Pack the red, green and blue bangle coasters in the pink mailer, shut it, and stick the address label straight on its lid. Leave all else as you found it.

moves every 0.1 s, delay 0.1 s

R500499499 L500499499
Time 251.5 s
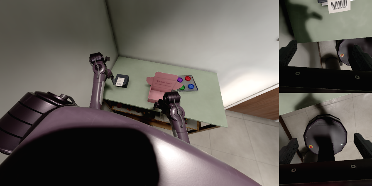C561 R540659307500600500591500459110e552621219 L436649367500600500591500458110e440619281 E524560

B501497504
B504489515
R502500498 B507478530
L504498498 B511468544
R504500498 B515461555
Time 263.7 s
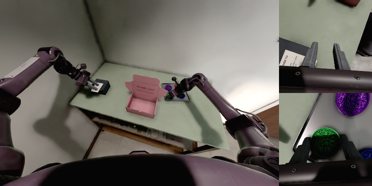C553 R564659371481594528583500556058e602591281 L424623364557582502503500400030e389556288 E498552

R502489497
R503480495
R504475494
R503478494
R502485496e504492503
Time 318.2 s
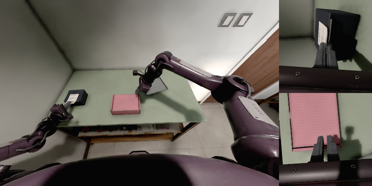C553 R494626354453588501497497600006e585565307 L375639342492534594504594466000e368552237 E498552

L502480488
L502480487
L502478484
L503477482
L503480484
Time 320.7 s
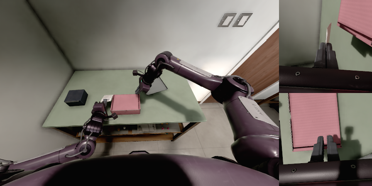C552 R493626354453588501497497600006e585565308 L447625339495534594502594466000e382592243 E498552

L552501504
L547501504500501500500e549535505
L534500503e537523499
L520500501e524514496
L509500499e511506497
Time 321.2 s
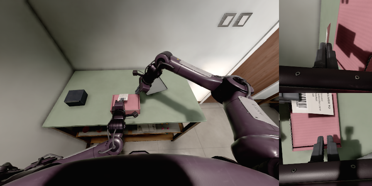C553 R493626354453588501497497600006e584565308 L471626342496534594501594466000e407614246 E498552

Le502502499
hold
hold
hold
R496501498 L499506498
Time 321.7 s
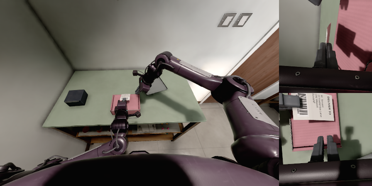C552 R493626354453588501497497600006e584565308 L474627342496534594501594466000e411616245 E498552

R490504498 L499512497
R482507499 L499517495
R475510499 L499518495
R471511499 L499518495
R472511499500499500500 L500515495
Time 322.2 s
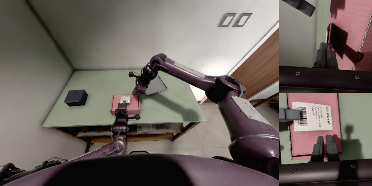C552 R486629354453588501497497600006e578567310 L473634340496534594501594466000e410615243 E498552

R475511499 L501512495
R478511498 L501509495
R483513498 L501505497
R488514499
R494513499
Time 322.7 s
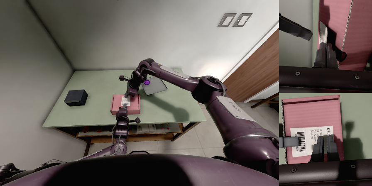C552 R473636353453588500496497600006e567570312 L474640339496534594501594466000e410615242 E498552

R498510499 L500499499
R500508499501500500500
R500507499
hold
hold
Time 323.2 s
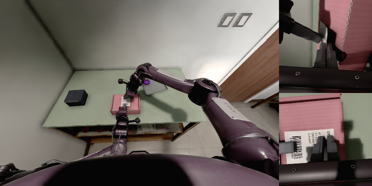C552 R471642354453588501496496600006e564572312 L473640339496534594501594466000e409615242 E498552

L500497499500500500511
L500496499
L501497499
hold
hold
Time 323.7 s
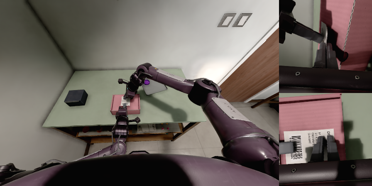C552 R471642354453588501496496600006e564572312 L473639339496534594501594466004e409615242 E498552

L500498497
L500497493
L500496488
L499494483e501502488
L496492481e500501479
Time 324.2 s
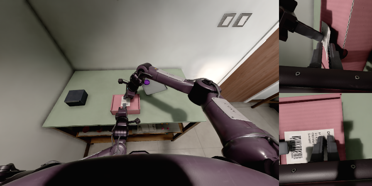C552 R471642354453588501496496600006e564572312 L474638336496534594501594466011e409615241 E498552

L486488483e493496473
L475484486500500500540e481487477
R500499498 L463481491501499500540e466477488
R500496496 L455479496501500500540e455467497
R500494489 L452477503500500500540e451459503
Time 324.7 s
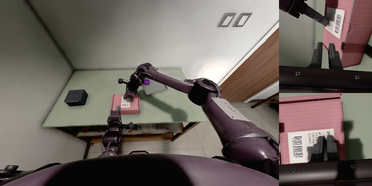C552 R471642354453588501496496600006e564572312 L463631328495534594502594466011e400610229 E498552

R501494483 L454477507500500500540e453452507
R503499483 L457479510500500500540e457445509
R502504486 L463482511500500500540e464444511
R502506492 L473487509500499500540e477457510
R501506496 L483491505501499500536
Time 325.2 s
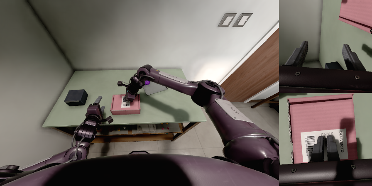C552 R471641347453588501496496600006e569574311 L439620333496534594502594466074e376582233 E498552

R501504498 L493496501
R501502498
R501498498
R501495496
R501493490 L501499499
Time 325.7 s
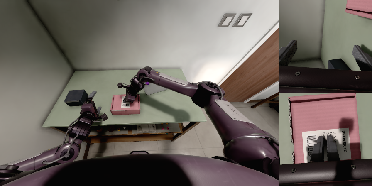C552 R471642346453588501496496600006e569574310 L434618334495534594502594466110e373575234 E498552

R502495483
R502500482
R502503485 L501499499
R501506491e502502499
R501507497e499500501
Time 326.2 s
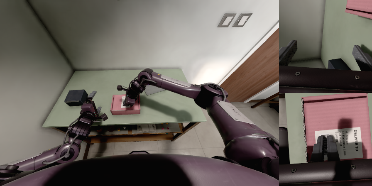C552 R471641339453588501496496600006e572576309 L434618334495534594502594466110e373575234 E498552

hold
R501502499
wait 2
R501496499
R502489499500500500540
R506479500500500500540
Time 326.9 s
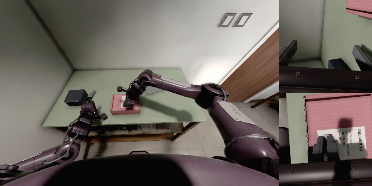C552 R472642338453588501496497600006e572575309 L434617334495534594502594466110e373575234 E498552

R513473501500500500540
R525471502500500500540
R537472504500500500540
R544472505500500500540
R544473504500500500540e532483490
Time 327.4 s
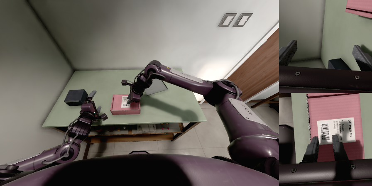C552 R482628340453588501496496600033e582570308 L434617334495534594502594466110e373575234 E498552

R541474504500500500540e532473490
R536477504500500500540e527470491
R527483502500500500540e519479492
R516490500499499500540e510489495
R507496500499499500535
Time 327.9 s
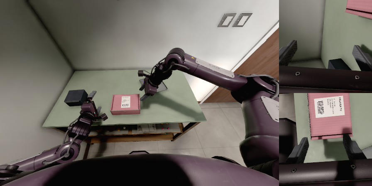C552 R502616342453588502496496600075e597558302 L434618334495534594502594466110e373575234 E498552

R503498500500500500500
hold
hold
R500500499
hold
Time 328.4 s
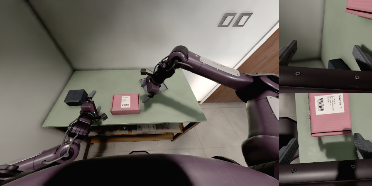C552 R504614342453588501496497600110e599556302 L434617334495534594502594466110e373575234 E498552

hold
hold
hold
hold
hold
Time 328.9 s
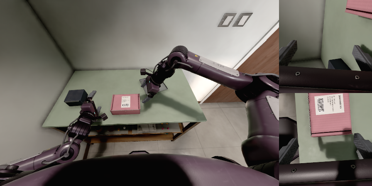C552 R504615343453588501496497600110e598556302 L434617334495534594502594466110e373575234 E498552

done
